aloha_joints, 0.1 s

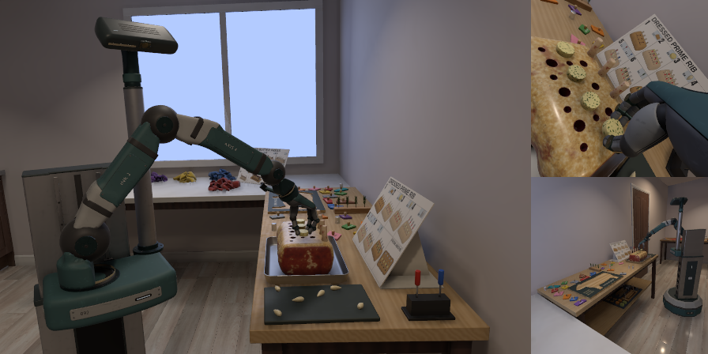R joints -85 31 92 20 0, 95 638 152, 0 0 -100, 8 100 0, 25, tips 15 26 124, 23 66 125, 6 66 125. Torso joints 605. Base. Camera 1061 -60 559, -85 49 -19, 51 86 -3
[-1.492, 0.540, 1.603, 0.355, 0.003, 0.26, 0.015, 0.026, 0.124, 0.023, 0.066, 0.125, 0.006, 0.066, 0.125, 0.605, 0.000, 0.000, 0.000]

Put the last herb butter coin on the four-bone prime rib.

[-1.492, 0.556, 1.614, 0.326, 0.003, 0.10, 0.015, 0.039, 0.121, 0.023, 0.061, 0.123, 0.006, 0.060, 0.123, 0.605, 0.000, 0.000, 0.000]
